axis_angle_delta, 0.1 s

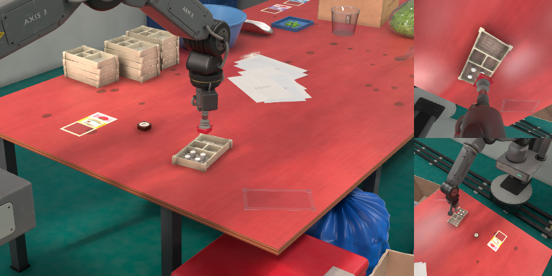R 672 -57 73, -1 0 -100, 78 -62 -1, 0. Base. Camera -382 -844 680, 72 54 -43, 60 -80 2

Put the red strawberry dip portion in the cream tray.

position: 1.9 -0.5 -0.5; rotation: -0.02 -0.23 0.97 3.1
base: 0.0 0.0 0.0
